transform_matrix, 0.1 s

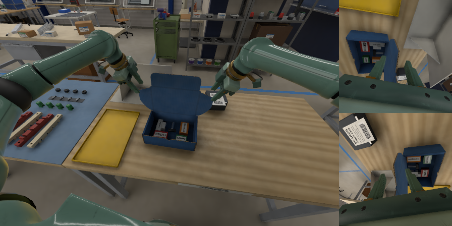R 606 -35 1091, 22 34 -92, -95 -12 -28, 48. L 565 303 1089, 29 -28 -91, 96 11 27, 47. Base. Head 17 46. Camera 125 23 1428, 67 20 -72, 28 -96 0
right matrix: 0.198 -0.954 0.223 0.606 -0.935 -0.116 0.336 -0.035 -0.295 -0.275 -0.915 1.091; gripper: 0.048
left matrix: -0.022 0.957 0.290 0.565 0.953 0.108 -0.282 0.303 -0.301 0.270 -0.915 1.089; gripper: 0.047
base: 0.000 0.000 0.000
head: 0.289 0.802

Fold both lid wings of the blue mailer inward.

right matrix: 0.190 -0.956 0.225 0.613 -0.936 -0.107 0.334 -0.023 -0.295 -0.274 -0.915 1.064; gripper: 0.044
left matrix: -0.023 0.957 0.290 0.576 0.953 0.108 -0.281 0.294 -0.301 0.270 -0.915 1.063; gripper: 0.043
